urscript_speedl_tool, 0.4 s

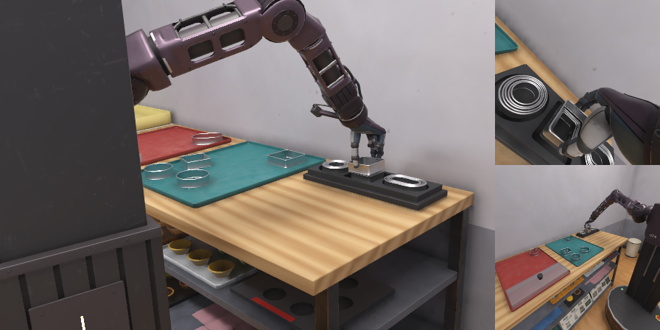R 264 359 1179, 5 100 -6, 76 -1 65, 62, tips 13 3 105, 20 77 105, 5 77 105, -8 35 47, -18 35 43. Base. Camera 428, -2 29 96, 100 5 0

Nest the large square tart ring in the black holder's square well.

speedl(in_tool([-0.002, 0.000, 0.015, 0.00, 0.00, 0.00]), a=5)
rq_move(107)
set_thumb([0.000, 0.000, 0.000])
set_index([0.004, -0.002, 0.000])
set_middle([-0.003, -0.001, -0.001])
set_ring([0.000, 0.002, -0.002])
set_little([0.000, 0.000, 0.000])
set_base([0.000, 0.000, 0.000])
